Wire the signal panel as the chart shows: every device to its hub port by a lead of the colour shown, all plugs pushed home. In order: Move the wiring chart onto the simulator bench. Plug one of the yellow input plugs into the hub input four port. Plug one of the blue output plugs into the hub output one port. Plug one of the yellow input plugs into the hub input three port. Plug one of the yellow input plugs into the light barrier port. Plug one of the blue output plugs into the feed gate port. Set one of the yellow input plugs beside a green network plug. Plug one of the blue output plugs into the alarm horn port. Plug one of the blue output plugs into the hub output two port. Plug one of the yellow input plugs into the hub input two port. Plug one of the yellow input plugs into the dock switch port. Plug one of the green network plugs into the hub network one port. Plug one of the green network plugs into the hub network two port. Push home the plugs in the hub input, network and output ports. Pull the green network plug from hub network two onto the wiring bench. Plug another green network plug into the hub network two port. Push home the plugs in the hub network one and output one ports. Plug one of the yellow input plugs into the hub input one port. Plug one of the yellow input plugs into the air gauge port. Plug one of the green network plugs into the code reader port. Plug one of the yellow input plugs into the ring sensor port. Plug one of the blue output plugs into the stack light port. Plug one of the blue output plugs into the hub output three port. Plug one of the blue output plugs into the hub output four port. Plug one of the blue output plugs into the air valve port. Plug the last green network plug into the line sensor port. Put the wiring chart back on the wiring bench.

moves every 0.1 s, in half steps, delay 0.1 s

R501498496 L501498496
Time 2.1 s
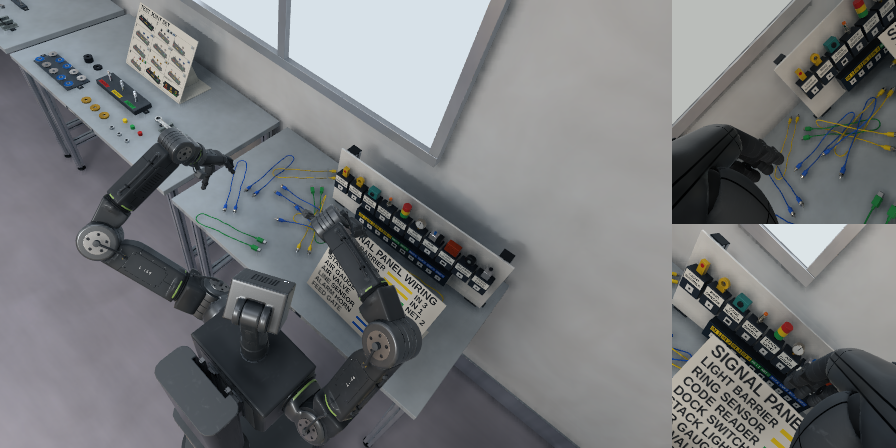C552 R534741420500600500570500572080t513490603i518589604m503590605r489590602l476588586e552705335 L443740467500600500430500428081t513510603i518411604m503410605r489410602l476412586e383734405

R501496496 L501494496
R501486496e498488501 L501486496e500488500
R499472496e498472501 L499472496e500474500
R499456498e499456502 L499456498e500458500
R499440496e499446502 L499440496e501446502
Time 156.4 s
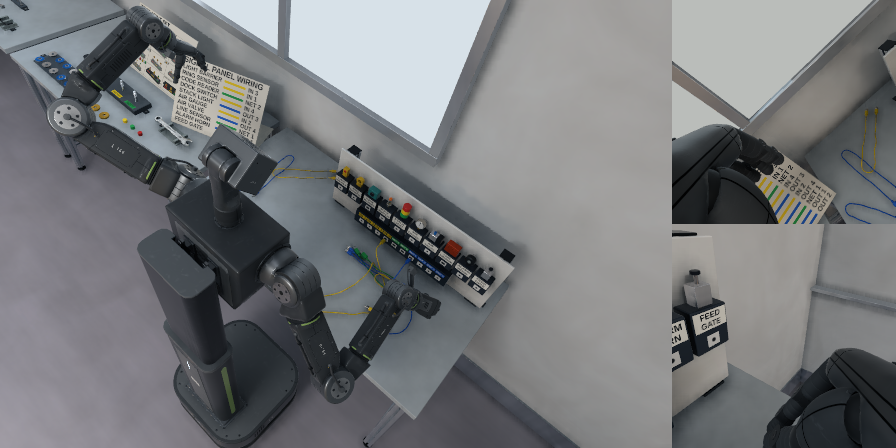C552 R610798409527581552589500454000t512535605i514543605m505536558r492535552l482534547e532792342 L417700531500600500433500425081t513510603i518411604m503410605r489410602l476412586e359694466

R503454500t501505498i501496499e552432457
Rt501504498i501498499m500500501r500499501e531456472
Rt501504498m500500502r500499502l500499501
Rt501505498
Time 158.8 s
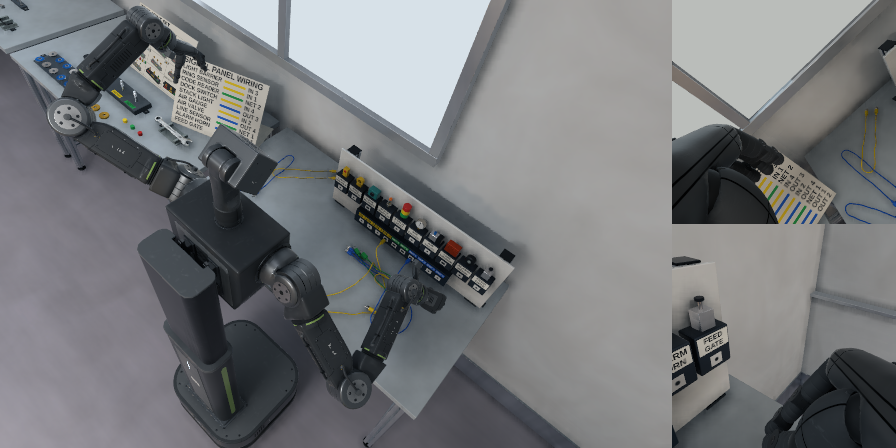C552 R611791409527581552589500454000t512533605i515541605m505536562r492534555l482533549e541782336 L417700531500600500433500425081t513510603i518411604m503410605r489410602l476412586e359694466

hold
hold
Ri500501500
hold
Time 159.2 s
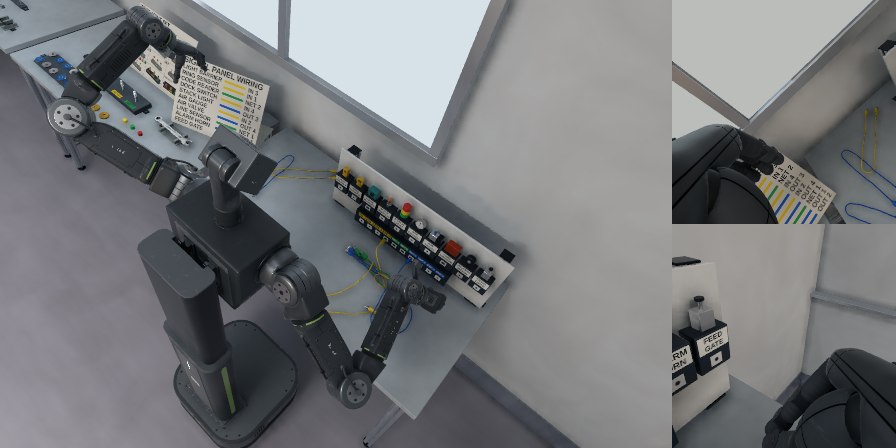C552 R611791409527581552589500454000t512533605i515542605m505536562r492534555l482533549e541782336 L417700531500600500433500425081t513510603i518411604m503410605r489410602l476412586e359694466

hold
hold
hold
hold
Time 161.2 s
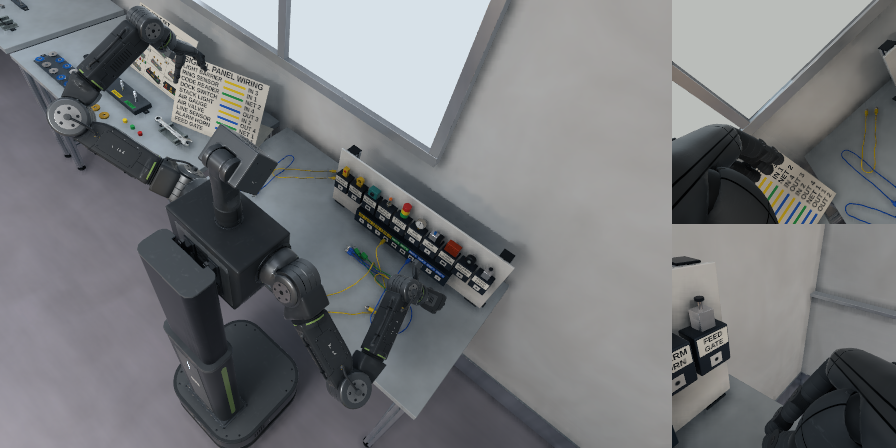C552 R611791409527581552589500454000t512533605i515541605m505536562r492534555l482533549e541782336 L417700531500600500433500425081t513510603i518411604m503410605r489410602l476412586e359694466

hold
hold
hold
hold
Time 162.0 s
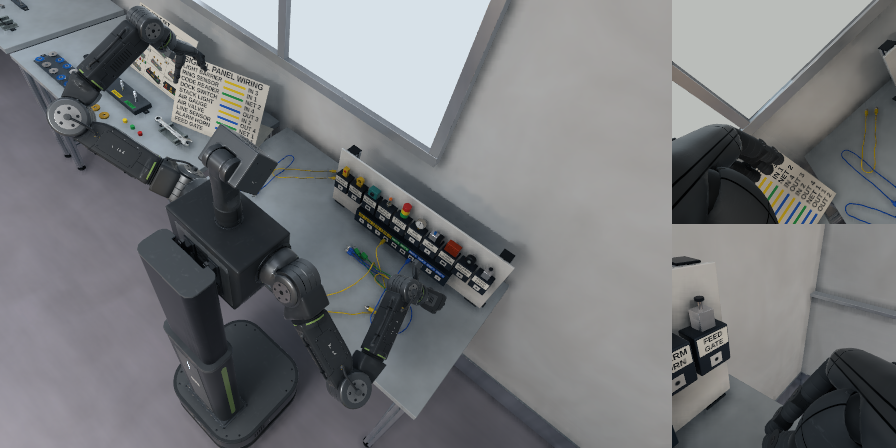C552 R611791409527581552589500454000t512533605i515542605m505536562r492534555l482533549e541782336 L417700531500600500433500425081t513510603i518411604m503410605r489410602l476412586e359694466

hold
Rt501504498
Rt501505498i500499499r500500499
Rt500506498i500498499m500500499l501500499
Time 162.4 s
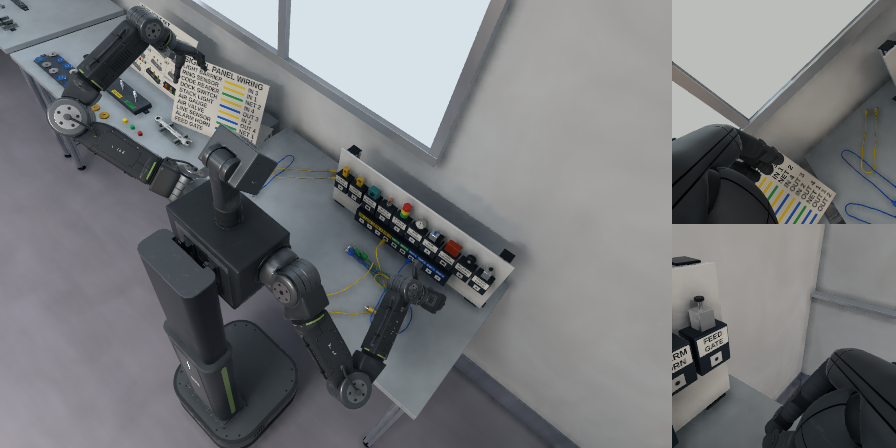C552 R611791409527581552589500454000t512533605i515542605m505536561r492534555l482533549e541782336 L417700531500600500433500425081t513510603i518411604m503410605r489410602l476412586e359694466

Rm500500498r500500498l501500498
Rt501504499i500501500m500500499l500500499
Ri500502500r500501500
Rt501503499m500500501r500500501l500500501
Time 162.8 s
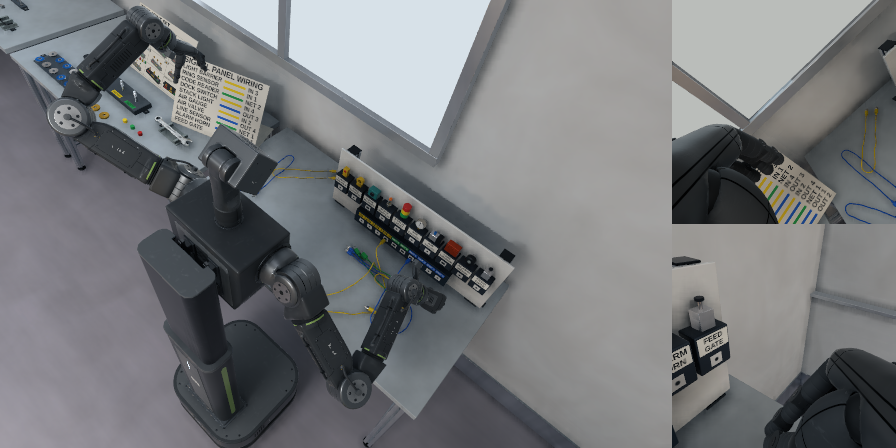C552 R611791409527581552589500454000t511533605i515541605m505536559r492534553l482533548e541782336 L417700531500600500433500425081t513510603i518411604m503410605r489410602l476412586e359694466

Rt501500500i499507502
Rt500488502i499518504m500500501
Rt499470502i498534502m500500501r500500501
Rt501462499i499540498m500500502l500500501
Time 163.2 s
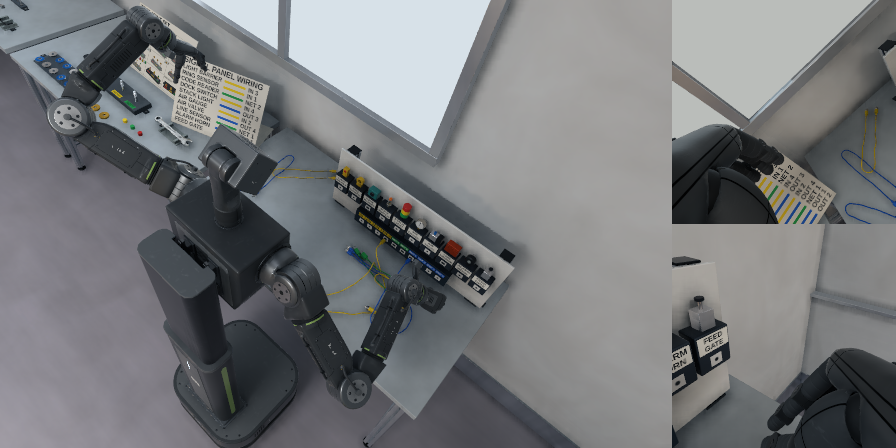C552 R611791409527581552589500454005t512527606i514552608m505536561r492534554l482533549e541782336 L417700531500600500433500425081t513510603i518411604m503410605r489410602l476412586e359694466

Rt501468496i499529496r500500502
Rt501481496i500517496l500500501
hold
Rt500497499
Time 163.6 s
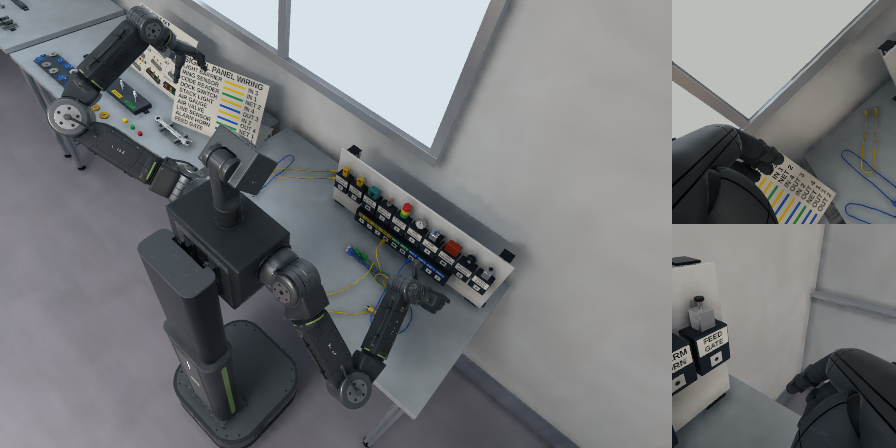C552 R611791409527581552589500454059t512490603i513588604m505536562r492534556l482533550e541782336 L417700531500600500433500425081t513510603i518411604m503410605r489410602l476412586e359694466

hold
hold
Rt500501500i499499500
hold
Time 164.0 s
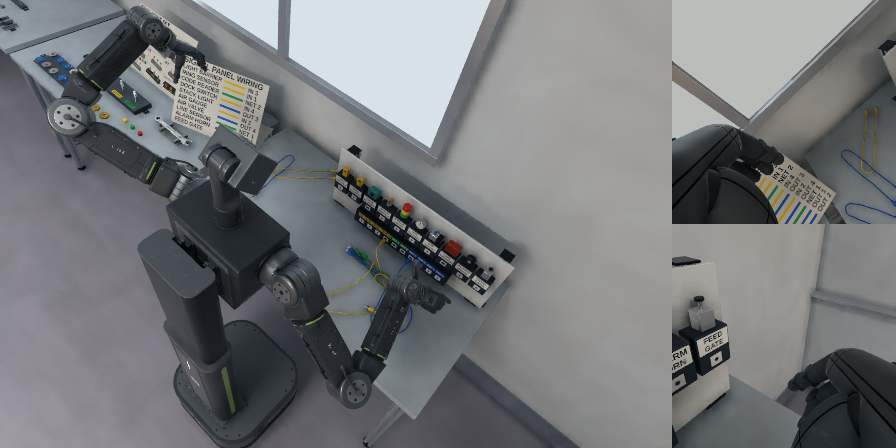C552 R611791409527581552589500454061t512489603i513590604m505536562r492534556l482533550e541782336 L417700531500600500433500425081t513510603i518411604m503410605r489410602l476412586e359694466

hold
hold
hold
hold
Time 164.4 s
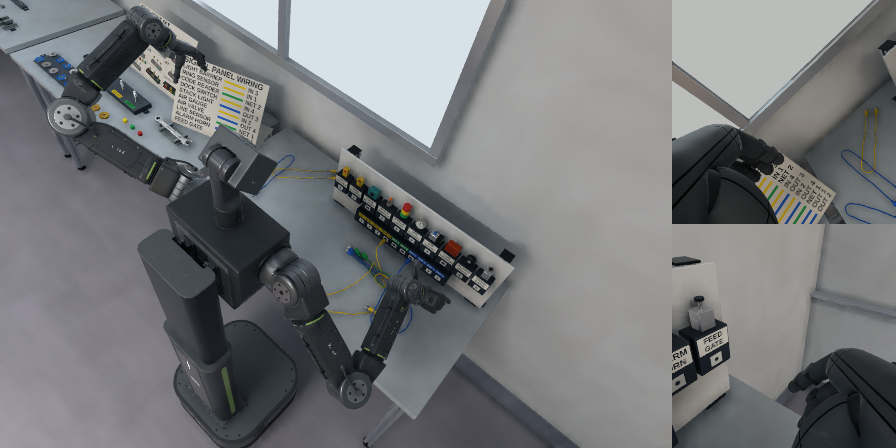C552 R611791409527581552589500454060t512490603i513589604m505536562r492534556l482533550e541782336 L417700531500600500433500425081t513510603i518411604m503410605r489410602l476412586e359694466

R483508505500486500500t500505501i500495501e491486478
R464518510500470500500t501510499i500489497e477482465
R447526515500456500500t500514494i500484489e466482455
R439530516500450500500t500515487i500487487e459484456
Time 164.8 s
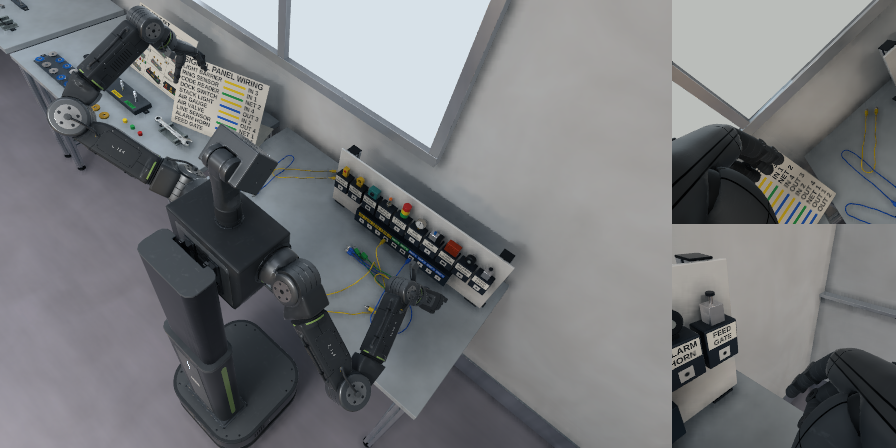C552 R608792410523581554592500461048t513497603i513579603m505536562r492534556l482533550e540780334 L417700531500600500433500425081t513510603i518411604m503410605r489410602l476412586e359694466

R438530517500448500500t500511489i500490491e460484458
R438530517500448500500t501511493i501490497e464480460
R438530517500448500500t501509497i501490499e471474461
R439530519500448500500i501495500e478470463
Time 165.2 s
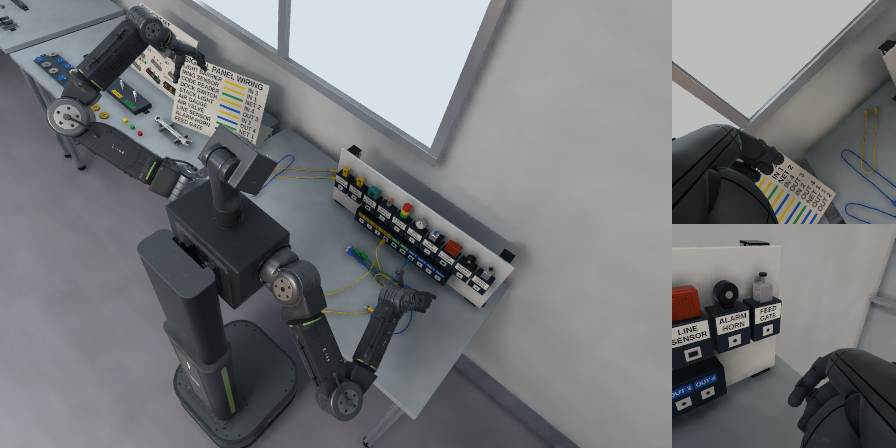C552 R598797413507581558599500487024t513513591i513564592m505536562r492534556l482533550e534778328 L417700530500600500433500425081t513510603i518411604m503410605r489410602l476412586e359694466

R438528520500448500500i500496500e487464467
R438528520501448501500t500501500i500498500e495460470
R435528520501448501500e503454470
R436526522501448501500t500503500
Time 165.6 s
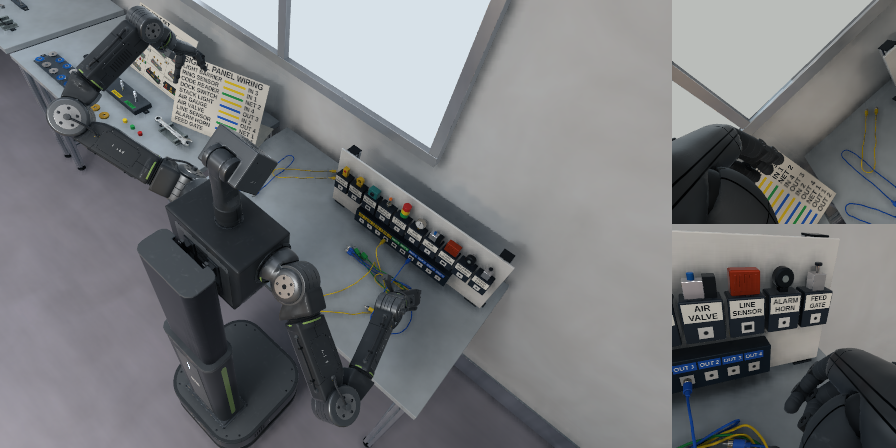C552 R588801416492581558599500515017t514518590i514559592m505536562r492534556l482533550e531773322 L417700530500600500433500425081t513510603i518411604m503410605r489410602l476412586e359694466

R436526522501446501500t500502499i500497499r500500499
R436526522500446500500t500501500i500499500
R436526522500446500500t500502499i500498499
R436526522500448500500t501501500i500501500e541450498
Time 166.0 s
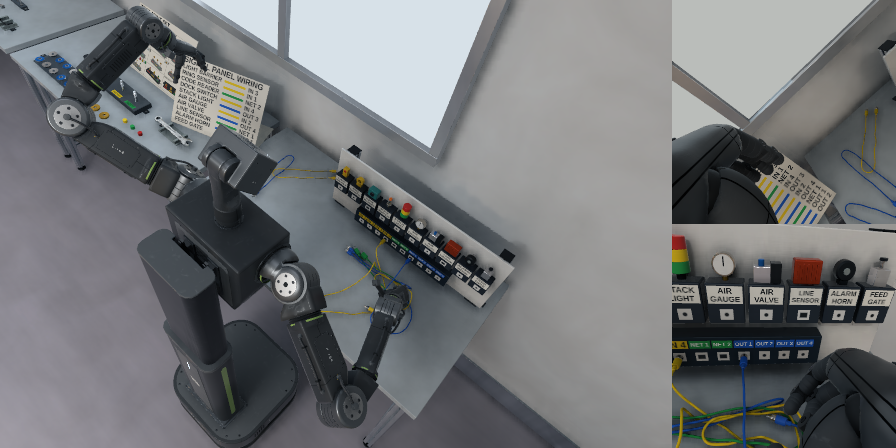C552 R578805420476581553591500541014t514520590i514557591m505536562r492534555l482533550e534766319 L417700530500600500433500425081t513510603i518411604m503410605r489410602l476412586e359694466

R436526522500448500500e542460505
R435526523501448501500t500500501r500500501e543468513
R436526524501446501500e551466519
R436526524501446501500e562460528
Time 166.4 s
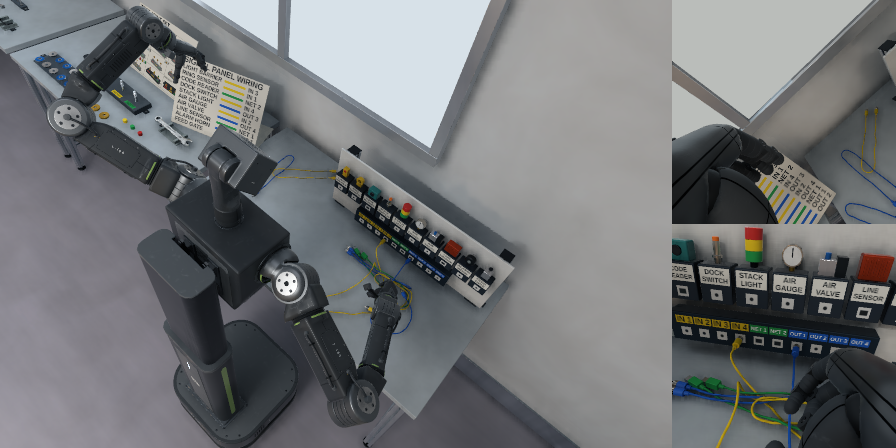C552 R568809423463581545577500564013t514521590i514558591m505536562r492534555l482533550e540759319 L417700530500600500433500425081t513510603i518411604m503410605r489410602l476412586e359694466

R436528524500446500500e571454536
R438530523500448500500e574456544
R439532522499448501500e565474547
R441534520497448500500e543508542
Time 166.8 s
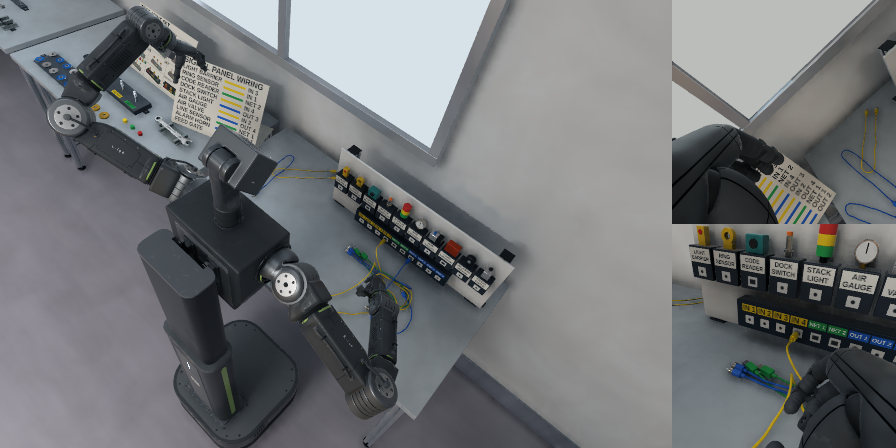C552 R558814426451581533556499583013t514521591i514558591m505536562r492534556l482533550e550753324 L417700530500600500433500425081t513510603i518411604m503410605r489410602l476412586e359694466

R442536519497448500500e518546535
R441536520500448500500
R439538522500446500500
R438538523500446500500
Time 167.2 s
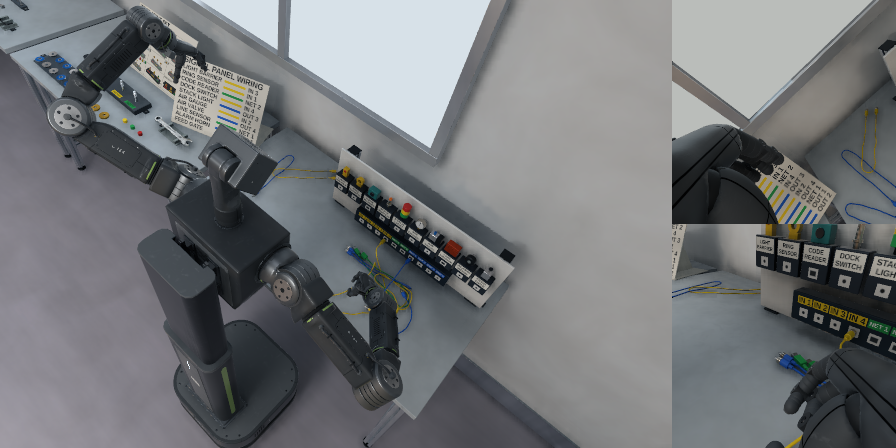C552 R549819429444581519532500595013t514521591i514558591m505536562r492534556l482533550e554757329 L417700531500600500433500425081t513510603i518411604m503410605r489410602l476412586e359694466

R439540525500446500500
R442542522500448500500
R451546520500448500500
R458550516500448500500
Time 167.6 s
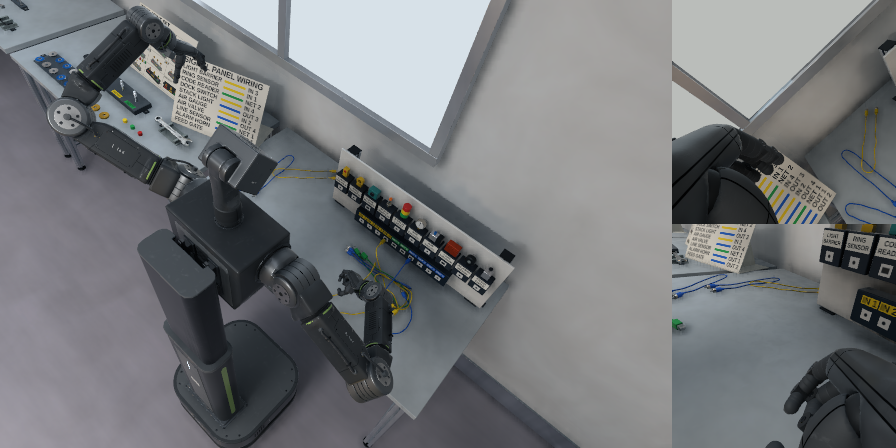C552 R540826432441581503505500600013t514521591i514558591m505536562r492534556l482533550e552771336 L417700531500600500433500425081t513510603i518411604m503410605r489410602l476412586e359694466

R471558512500446500500
R481562509500448500500e504550571
R491558505500454500500
R496548504501464499500
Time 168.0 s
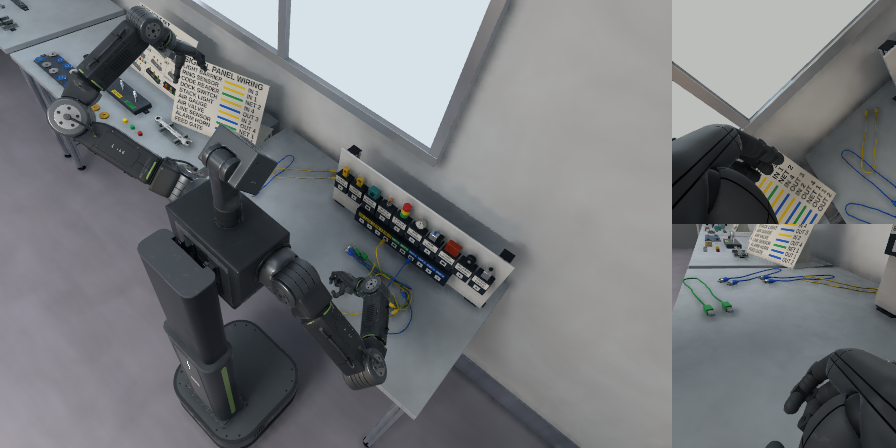C552 R535835433442581486477500597013t514521591i514558591m505536562r492534556l482533550e552781346 L417700531500600500433500425081t513510603i518411604m503410605r489410602l476412586e359694466

R499530501501476499500
hold
hold
hold
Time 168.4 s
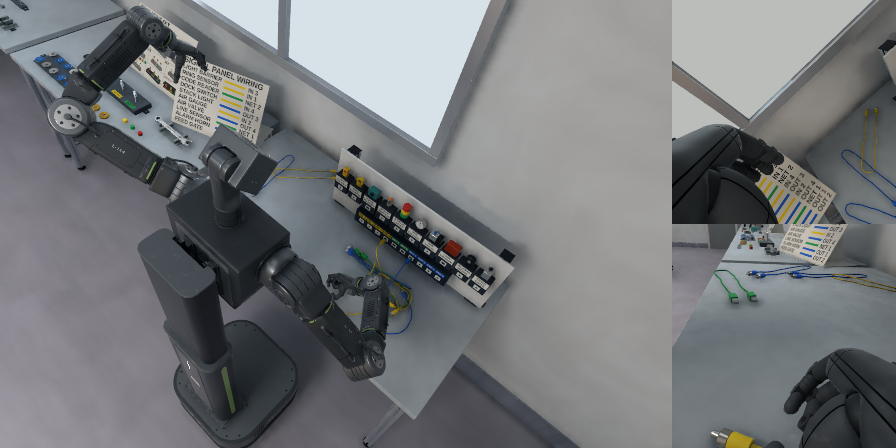C552 R535840434445581480465500594013t514521591i514558591m505536562r492534556l482533550e552784353 L417700531500600500433500425081t513510603i518411604m503410605r489410602l476412586e359694466

hold
hold
hold
hold
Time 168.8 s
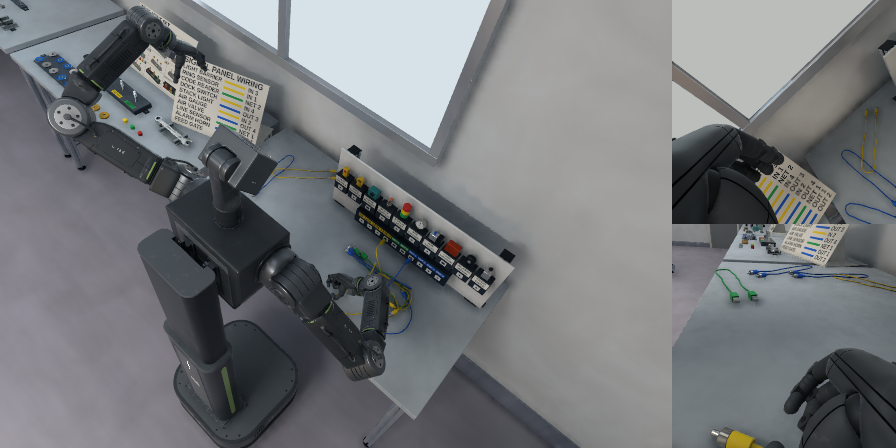C552 R535840434445581479465500593013t514521591i514558591m505536562r492534556l482533550e552784353 L417700531500600500433500425081t513510603i518411604m503410605r489410602l476412586e359694466

hold
hold
hold
hold
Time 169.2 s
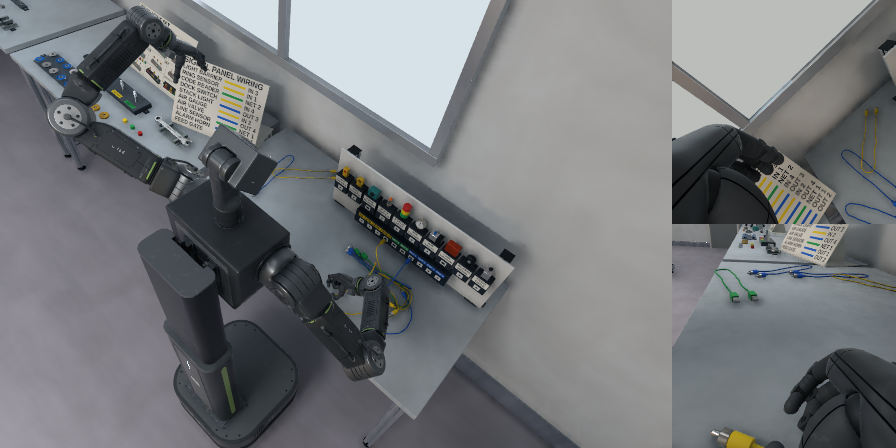C552 R535840434445581479465500594013t514521591i514558591m505536562r492534556l482533550e552784353 L417700531500600500433500425081t513510603i518411604m503410605r489410602l476412586e359694466

hold
hold
hold
hold
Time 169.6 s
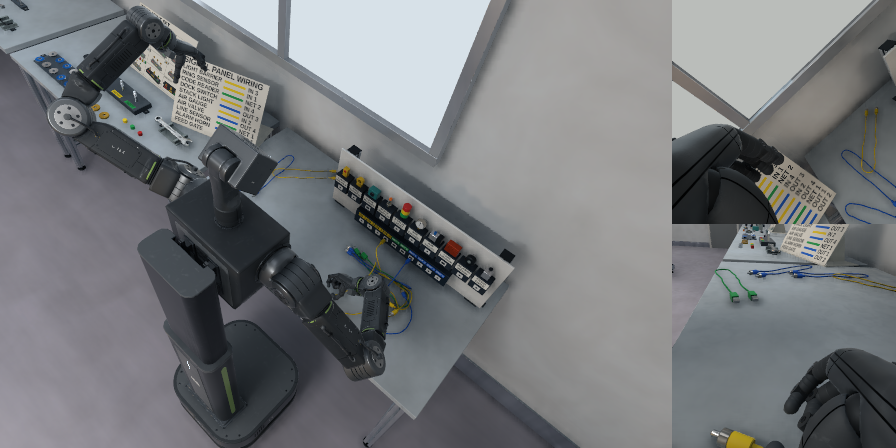C552 R535840434445581479465500594013t514521591i514558591m505536562r492534556l482533550e552784353 L417700531500600500433500425081t513510603i518411604m503410605r489410602l476412586e359694466

hold
hold
hold
hold
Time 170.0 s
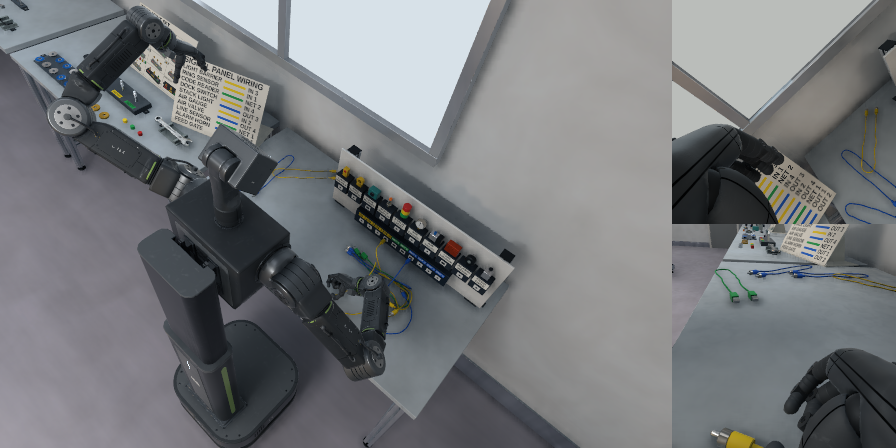C552 R535840434445581479465500594013t514521591i514558591m505536562r492534556l482533550e552784353 L417700531500600500433500425081t513510603i518411604m503410605r489410602l476412586e359694466

hold
hold
hold
hold
